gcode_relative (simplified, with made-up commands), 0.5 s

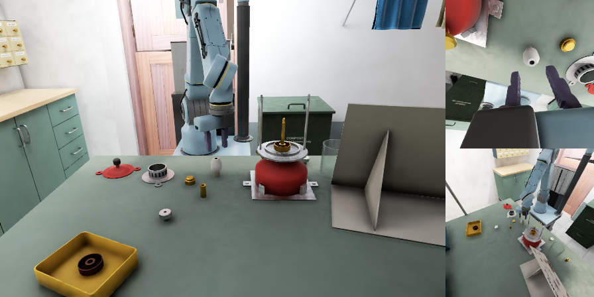R 420 125 100, 0 1 -100, 55 -83 -1, 40. Base. Camera 1184 180 405, -92 -7 -39, -6 100 -3

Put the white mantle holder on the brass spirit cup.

G91 G1 X-0.1 Y-2.1 Z-11.6 A-0.3 B-0.1 C0.7 S40.0
